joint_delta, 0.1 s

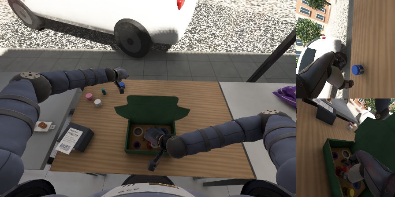R joints 52 34 -109 126 4 -62 71, 312 -12 62, 2 1 -100, 73 69 3, 6, tips 15 31 124, 16 60 125, 6 45 63, -10 42 56, -22 41 51. L joints 75 24 -113 59 43 -22 21, 721 184 76, 36 34 -87, -68 73 0, 40, tips 15 -9 125, 15 -84 126, 7 -43 74, -10 -40 66, -21 -39 59. Torso joints 804. Base. Head 0 54. Camera 123 0 705, 58 0 -81, 0 -100 0

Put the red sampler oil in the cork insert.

R498500500497498502500494t501512496i502488496m500500500r500500500l500500500 L500500500500500500500501t500500500i500500500m500500500l500500500 B500500500 E500499
